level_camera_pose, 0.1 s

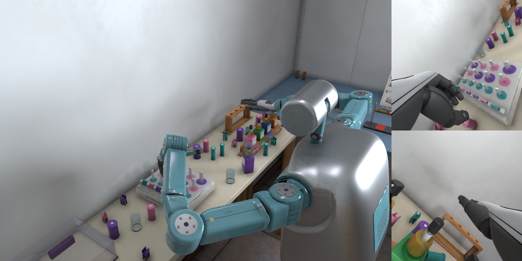R 280 861 1590, -38 88 28, -70 -47 54, 29, tips 56 104 74, 27 143 97, 4 153 102. L -118 787 1021, 0 100 0, 50 0 -87, 22, tips 16 -28 125, 24 -65 126, 6 -65 125. Base. Camera 1784, -1 50 86, 100 2 0
R570715647462588528430453554029t500500500i500500500m500500500 L471697505500600500550500413022t500500500i500500500m500500500 B500500500

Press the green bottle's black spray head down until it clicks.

R565715641462588528430453554029
